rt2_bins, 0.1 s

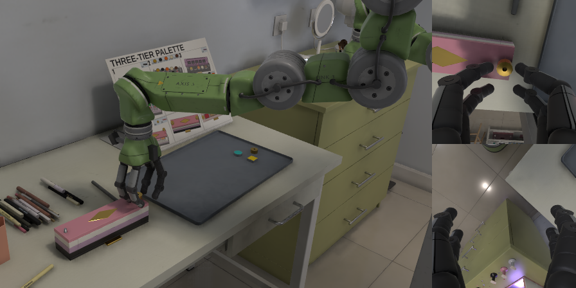R 436 -259 203, 0 0 -100, 60 80 0, 126, tips 18 -74 147, 18 74 147, -18 74 147, -18 -74 147. L 437 465 72, -7 -2 -100, 26 -97 0, 29, tips 18 23 146, 18 -22 147, -18 -23 147, -18 22 146. Base. Camera -418 964 695, 69 -57 -44, -61 -79 6

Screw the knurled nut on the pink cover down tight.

0 128 128 128 128 128 128 0 128 128 128 128 128 128 128 128 128 128 128 128 128 128 128 128 128 128 217 128 127 128 128 129 128 128 129 128 128 127 128 128 128 128
